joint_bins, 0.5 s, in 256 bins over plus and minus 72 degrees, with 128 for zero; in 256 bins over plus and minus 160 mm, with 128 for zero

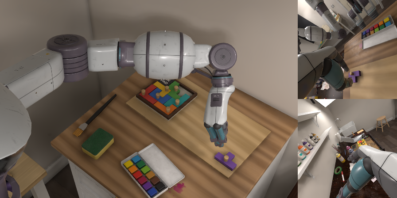R joints 22 9 32 140 -15 -97 87, 503 -559 281, 85 -11 -52, -23 -96 -17, 119, tips 21 -14 152, 30 130 154, 6 130 155. L joints 82 18 -79 71 114 -85 -116, 672 -95 99, 11 -33 -94, 93 36 -2, 13, tips 22 -35 153, 23 -82 155, 9 -54 93. Torso joints 553. Base. Camera -23 -399 1082, 51 44 -74, 65 -76 -1

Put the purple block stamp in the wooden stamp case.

128 128 128 128 128 128 128 255 128 128 128 128 128 128 128 128 128 127 120 126 122 127 123 118 28 128 128 128 128 128 128 128 128 128 128 128 128 128
